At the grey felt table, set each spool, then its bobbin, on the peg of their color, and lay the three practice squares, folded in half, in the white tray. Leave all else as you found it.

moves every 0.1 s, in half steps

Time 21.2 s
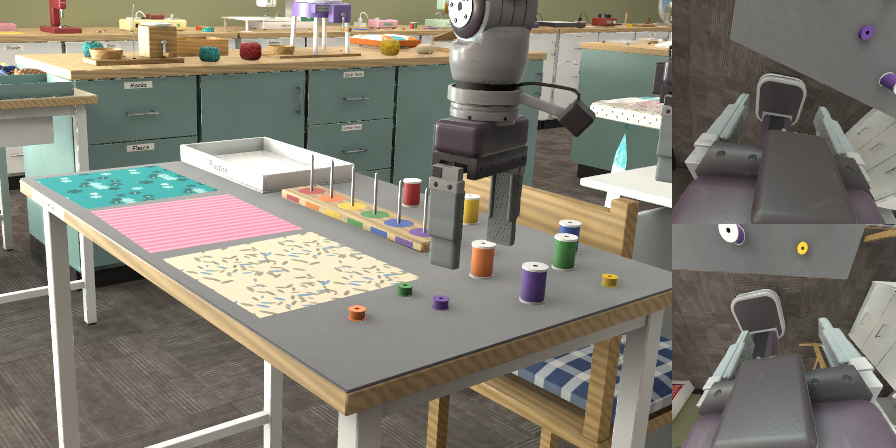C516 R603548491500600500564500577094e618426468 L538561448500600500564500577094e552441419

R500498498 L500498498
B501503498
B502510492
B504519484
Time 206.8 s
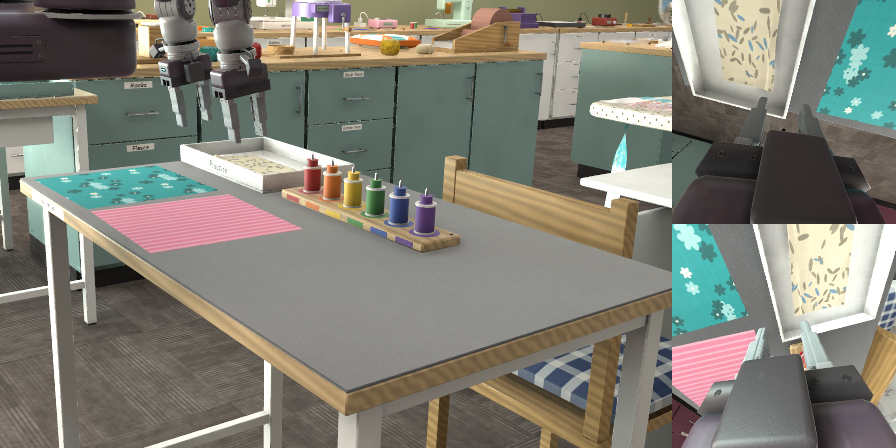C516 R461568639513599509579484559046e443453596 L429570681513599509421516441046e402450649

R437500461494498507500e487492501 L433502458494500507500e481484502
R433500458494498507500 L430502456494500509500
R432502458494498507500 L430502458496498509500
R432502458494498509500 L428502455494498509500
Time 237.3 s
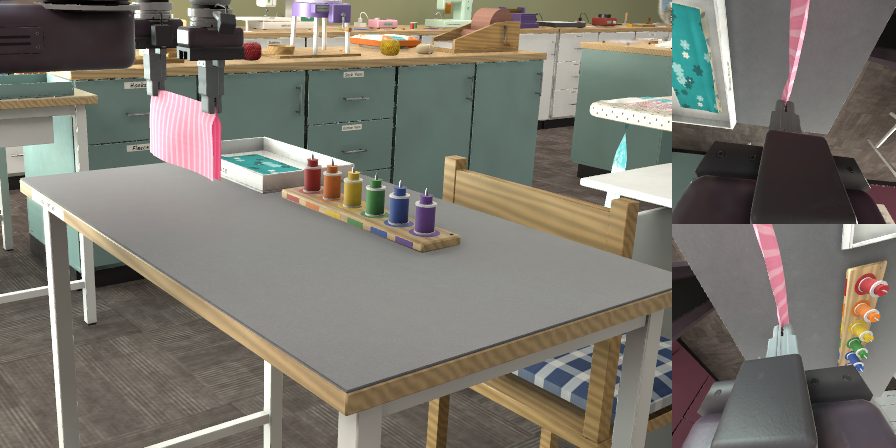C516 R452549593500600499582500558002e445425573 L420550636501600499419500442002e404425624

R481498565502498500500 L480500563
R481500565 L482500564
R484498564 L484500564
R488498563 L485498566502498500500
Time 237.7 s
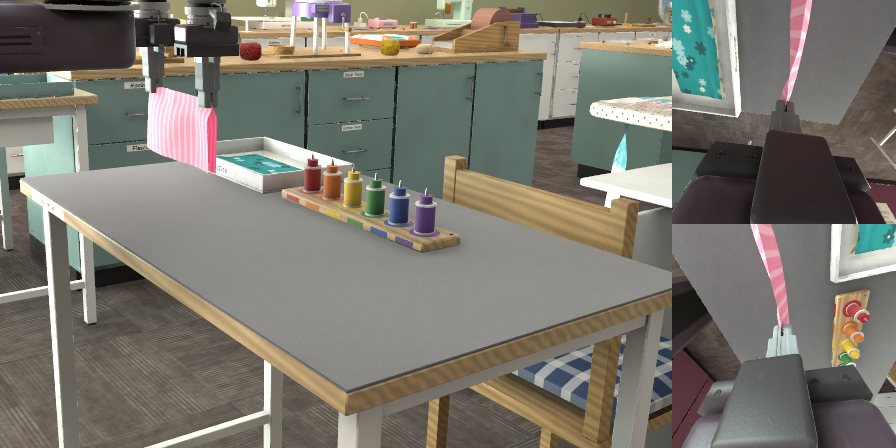C516 R448549607500600500581500558002e440428579 L417550649501600499419500442002e401426633

R494498564 L491498566
R502498566500498500500 L500500566
R510498566 L506500565
R517500561502498498500 L515498563502498498500
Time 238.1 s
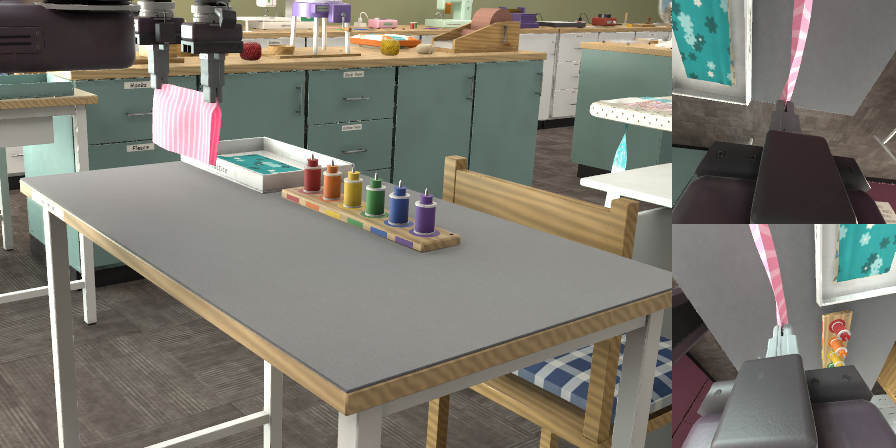C516 R449549620500600499581500559002e439433585 L417550662500600499419500441002e399429640

R524498559505500495500 L523498561505498497500
R530498556508500494500 L531498554505500495500
R536498551508500494500 L536498551508500494500
R542498548506500493500 L542498548508500492500
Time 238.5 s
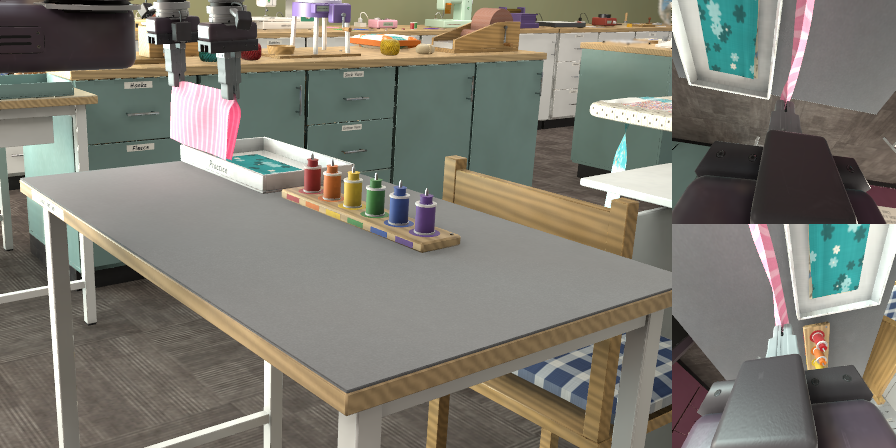C516 R456549634504600503580495559002e441438589 L424550676504600503420505441002e400432645

R548496543506500491500 L548498543506500491500
R550498540506500491500 L550498540506500491500
R553498539508500492500 L553496537506500491500
R553498537506500491500 L554496535506500493500
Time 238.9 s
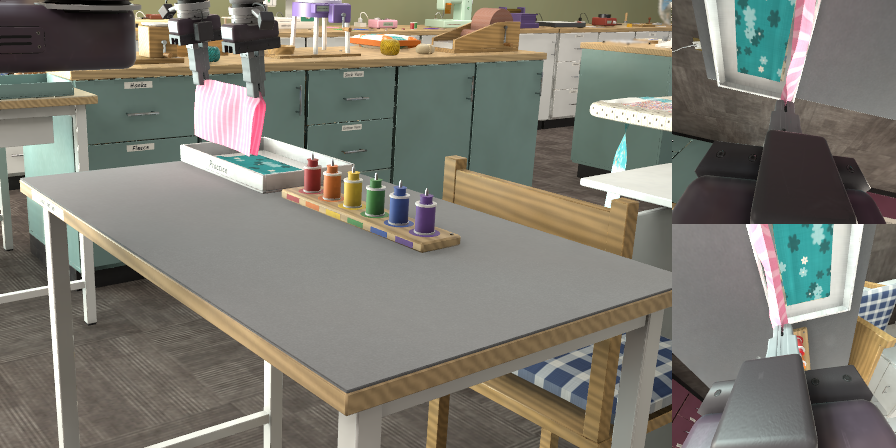C516 R467549644510599507580488559002e445443591 L435550685510599507420512441002e403436648

R556496535506500491500 L554498535506500493500
R556498535506500493500 L555498537506500491500
R554498535506500493500 L553498537506500491500
R554498535508500492500 L553496537506500491500
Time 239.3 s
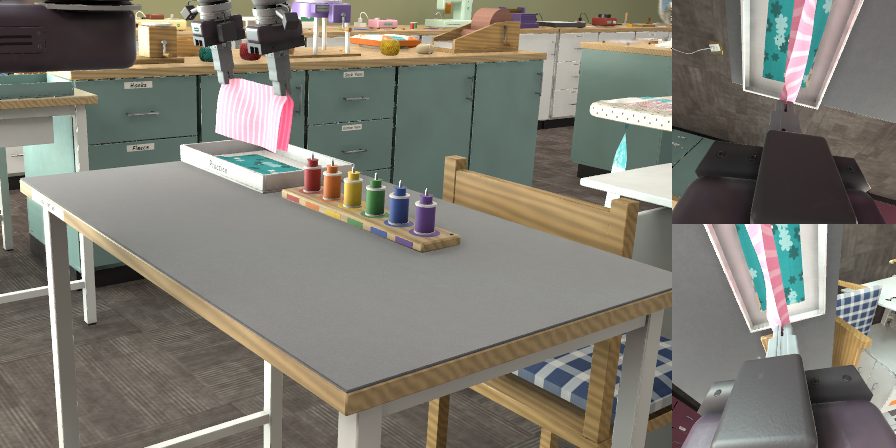C516 R478549652514598510579483558002e450450593 L447551694515598510421518442002e407442650

R553498537508500492500 L553496537506500491500
R553498537506500491500 L552498534506500493500
R556500535506500491500 L554498535508500494500
R554508535506500491500 L554506535508500492500
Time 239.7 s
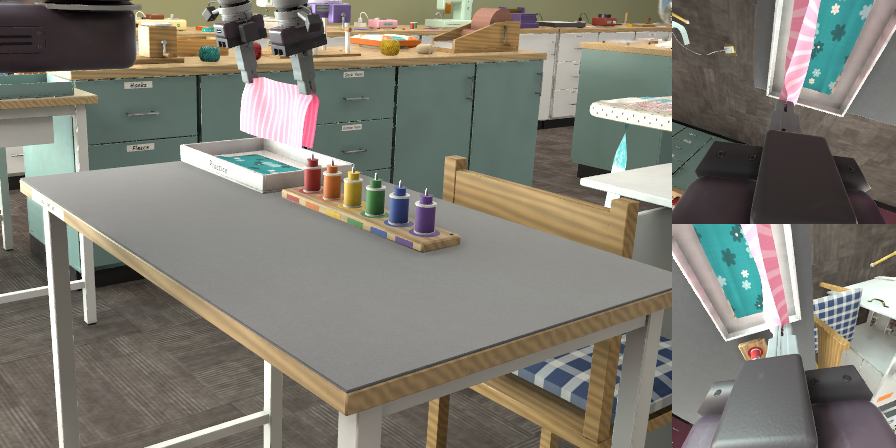C516 R490549661520597514578476558002e454459595 L459551702519597514422524443002e412448653

R550516534506500491500 L550514534506500491500
R543528528506500493500 L541526528506500491500
R534536522506500493500 L532534522506500493500
R522532513505500495500 L522532513503500495500
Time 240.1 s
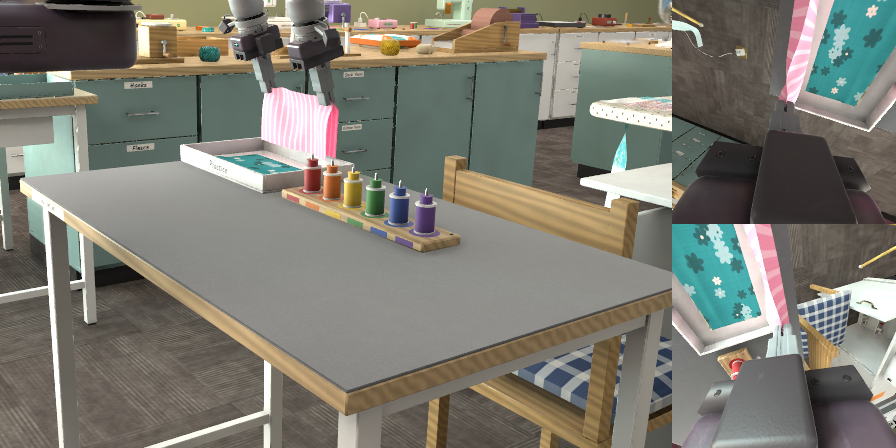C516 R498556667524596517577471557002e457475597 L467557709524596517423529444002e415459656

R513524505505500497500 L511522507503500497500
R504512499 L504510501
hold
hold
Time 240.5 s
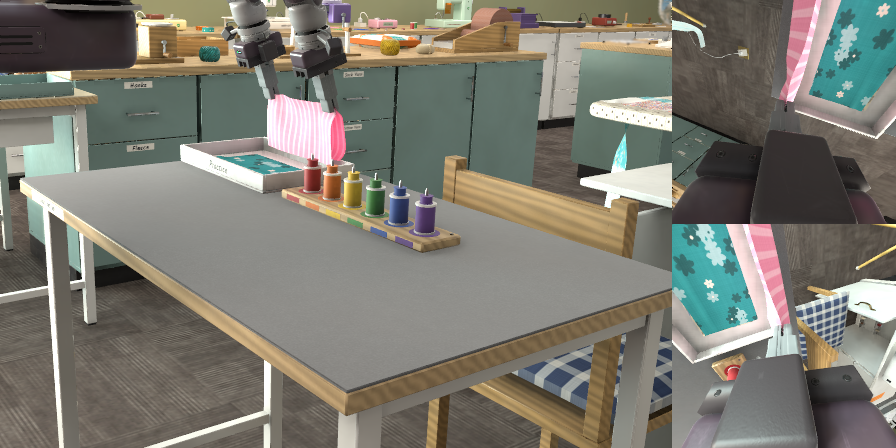C516 R500558668525595518577469556002e458481597 L468560709525595518423531444002e416463657

hold
hold
hold
R499496494 L501496496
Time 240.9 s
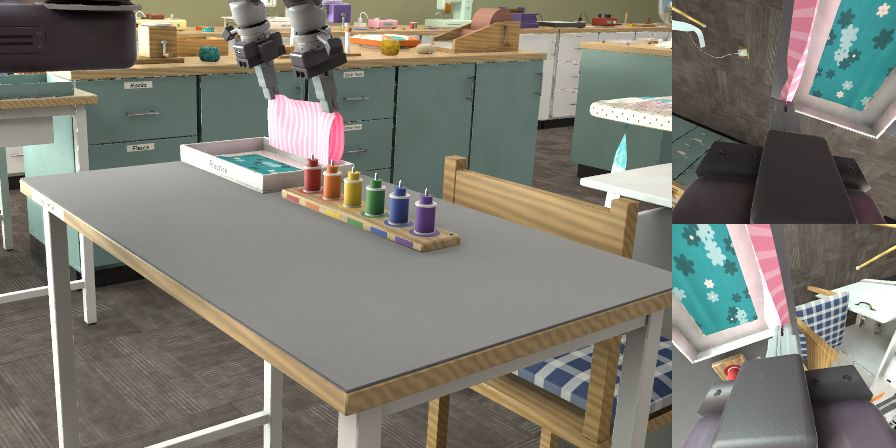C516 R500558668525595518577469556002e458481597 L468560709525595518423531444002e416463657

L501496494
R499498494
R499498494
hold
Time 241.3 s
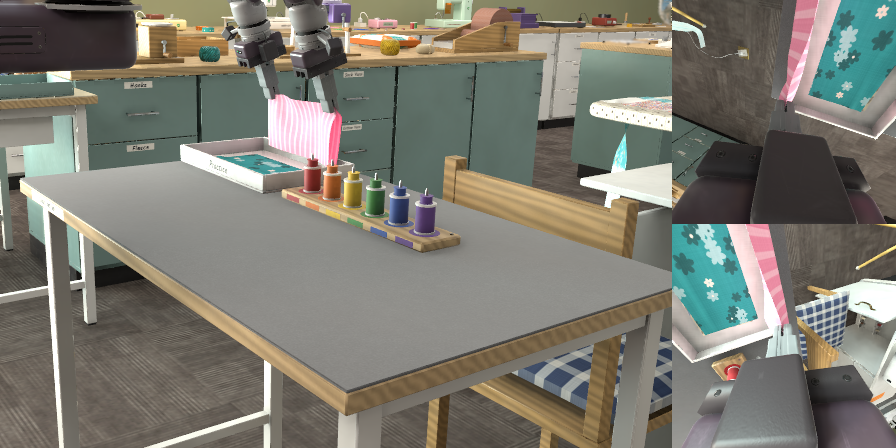C516 R500558667525595518577469556002e458480597 L468560709525595518423531444002e416463656

hold
hold
hold
hold
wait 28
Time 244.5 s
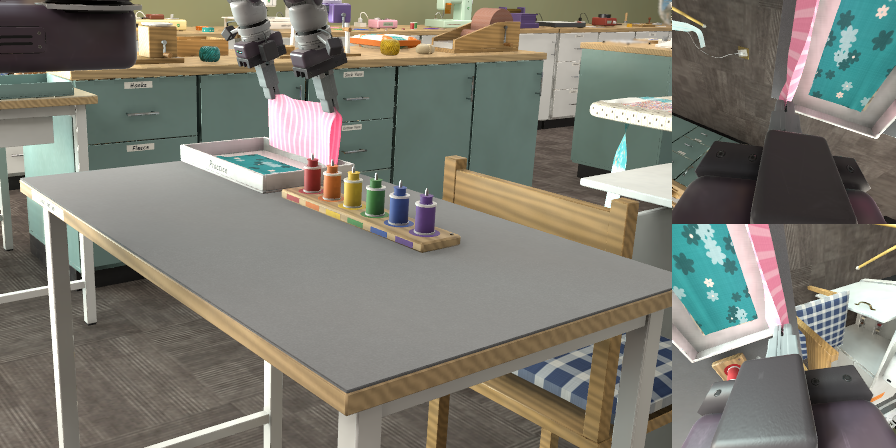C516 R500558667525595518577469556002e458480597 L468560709525595518423531444002e416463656

hold
hold
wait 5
R495502493 L495500495
R490506490 L490506492
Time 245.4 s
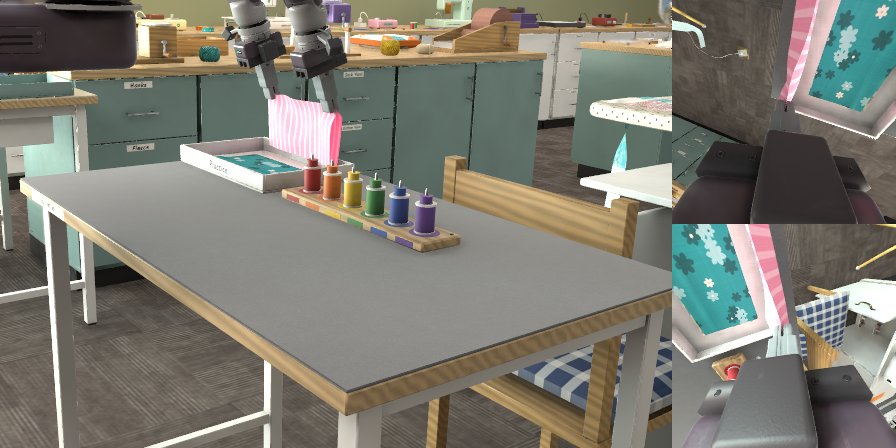C516 R500558667525595518577469556002e458480597 L468560709525595518423531444002e416462656

R481512483 L483512486
R476518480500500498500 L477518483
R472520477 L474520480500500498500
R470520477 L472520477
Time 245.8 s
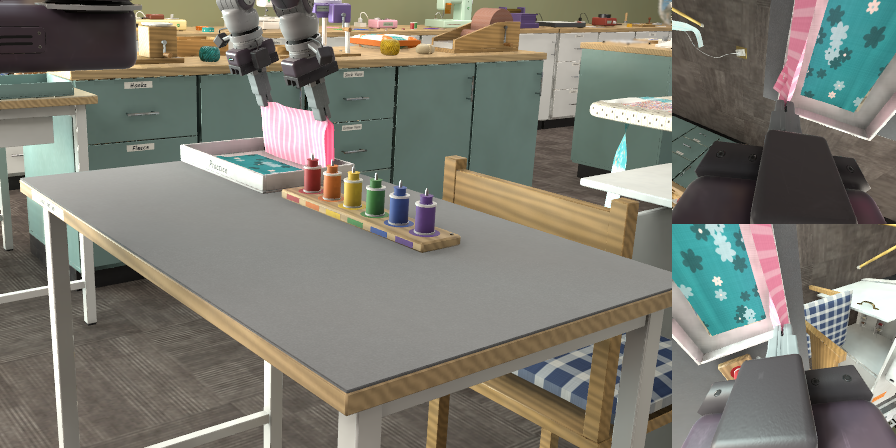C516 R496562665526595519576468556002e456474597 L465563706525595518423531444002e415461656

R471520475500500498500 L471520475502500498500
R473520475 L472522477
R473522475502500498500 L472522477500500498500
R474524478502500498500 L474524478500500498500
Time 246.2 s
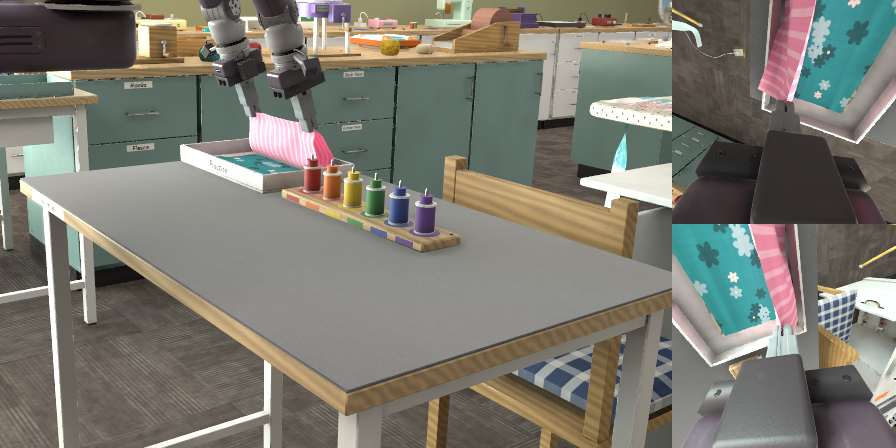C516 R489568660527594520576467556002e453470597 L458569701527594519424533444002e413461656

R474524480 L474524480503500497500
R474524480500500498500 L474526480
R474526478503500497500 L476526480502500498500
R476526480 L476526478502500498500
